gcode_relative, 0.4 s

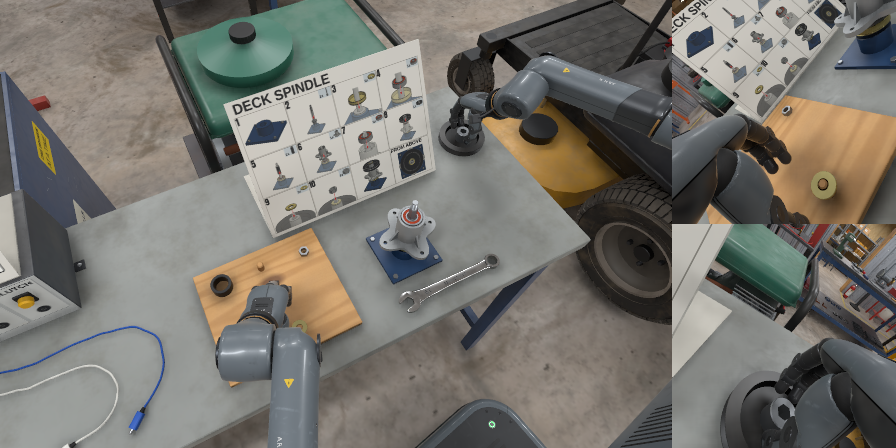R 710 -340 32, 2 4 -100, 95 -32 1, 39, tips 17 19 124, 26 74 125, 6 74 124, -13 40 67. L 559 283 57, 2 -2 -100, -82 57 -3, 55, tips 17 -11 124, 27 -82 125, 6 -82 125, -13 -40 67. Base. Camera 280 351 822, 43 -30 -85, -59 -81 -1

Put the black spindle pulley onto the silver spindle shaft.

T1 G91 G1 X0.0 Y0.0 Z0.0 A0.0 B0.0 C0.0 S24.9
T1 M100 (thumb) 0.1 5.3 0.0
T1 M100 (index) -0.6 -6.5 0.0
T1 M100 (middle) 0.0 -6.6 0.0
T2 G91 G1 X0.0 Y0.0 Z0.0 A0.0 B0.0 C0.0 S54.1
